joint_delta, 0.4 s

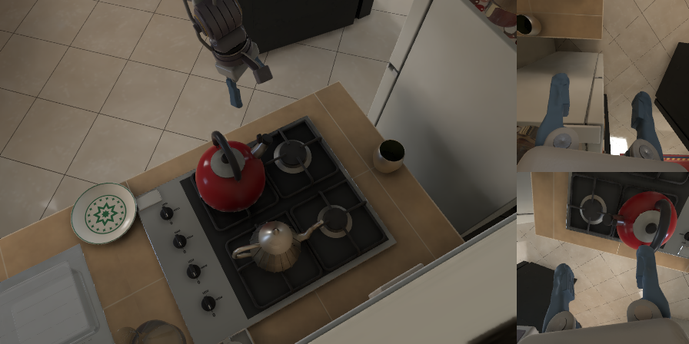R joints 160 -2 -64 112 -53 -48 157, 298 -409 348, 20 12 -97, 8 -99 -11, 72. L joints 152 1 69 82 71 -68 49, 317 0 430, -5 -13 -99, -82 57 -3, 72. Torso joints 706. Base. Camera 641 -764 993, -29 31 -90, 77 64 -2

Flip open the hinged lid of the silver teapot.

R501501501499500501501500 L501497497497500498498500 B464501545
